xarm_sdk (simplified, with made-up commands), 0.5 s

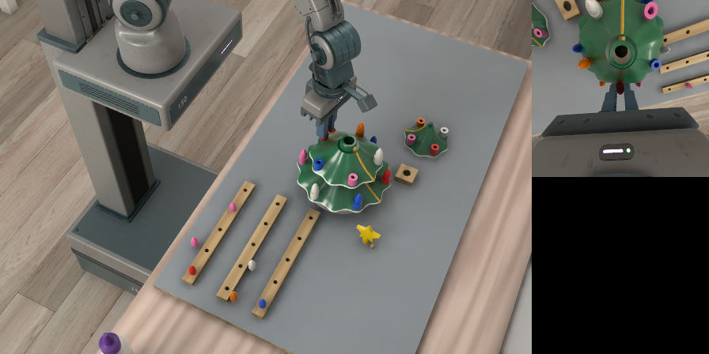R 505 -55 144, 0 0 -100, -23 -97 0, 12. Base. Camera 786 -860 1155, -27 52 -81, 89 46 0
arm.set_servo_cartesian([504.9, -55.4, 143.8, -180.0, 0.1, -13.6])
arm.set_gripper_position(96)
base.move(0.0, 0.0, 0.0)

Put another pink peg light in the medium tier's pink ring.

arm.set_servo_cartesian([504.8, -55.2, 146.6, -180.0, 0.1, -13.6])
arm.set_gripper_position(212)
